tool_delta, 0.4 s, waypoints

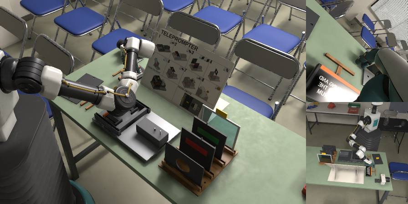R -105 977 1282, 3 97 24, -67 -16 72, 93, tips 15 -7 125, 24 101 125, 6 101 125, -10 40 66, -22 39 60. Base. Camera 1067, 0 69 72, 100 0 0

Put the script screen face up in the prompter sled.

R502492562499499496499t500501499i500500500m500501500r500500500l500500500 B500500500
